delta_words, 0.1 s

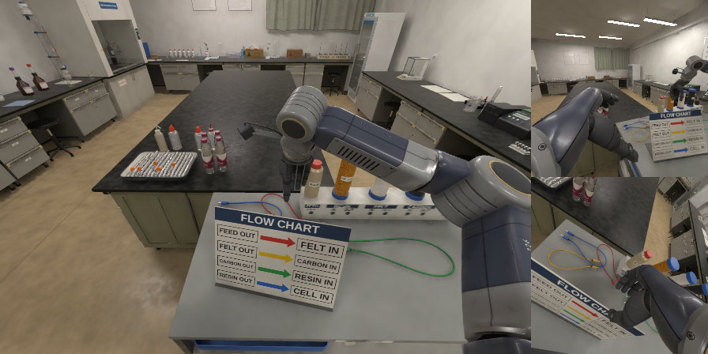R 56 352 395, -3 98 -21, 15 21 97, 42, tips 15 18 124, 21 75 126, 4 75 125, -12 76 122, -27 78 109. L -440 253 144, 71 61 35, 0 50 -87, 96, tips 15 12 123, 21 -106 124, 4 -106 125, -13 -107 122, -28 -104 102. Base. Head 0 38. Camera 704, 0 61 79, 100 0 0

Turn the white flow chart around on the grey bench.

R left 41 down 18 near 1 tipnear 2 cw 2 open 1t500500501i500500500m500500501r500500500l500500500 L right 0 B500500500
